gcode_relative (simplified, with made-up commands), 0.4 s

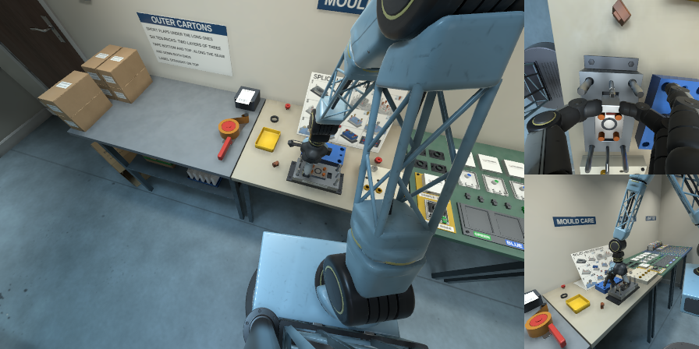R 525 84 39, 3 0 -100, 99 -16 3, 22, tips 0 -26 158, 30 98 176, 0 20 160, -30 102 174. Base. Camera 8 213 788, 51 7 -86, 14 -99 0

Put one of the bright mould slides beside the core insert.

G91 G1 X-0.2 Y-0.3 Z-1.1 A0.0 B0.0 C0.0 S7.4
